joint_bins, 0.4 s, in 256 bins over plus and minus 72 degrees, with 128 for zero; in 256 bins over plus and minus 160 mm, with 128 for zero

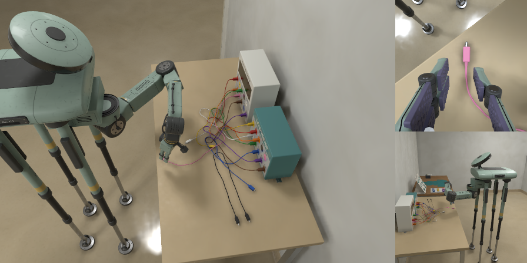R joints -44 98 76 138 -118 -100 120, 459 -102 75, -20 14 -97, 60 80 0, 34. Torso joints 608. Base. Camera 490 -889 1175, 9 63 -77, 99 -14 0

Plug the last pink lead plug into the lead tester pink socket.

128 128 128 128 128 128 128 72 128 126 141 128
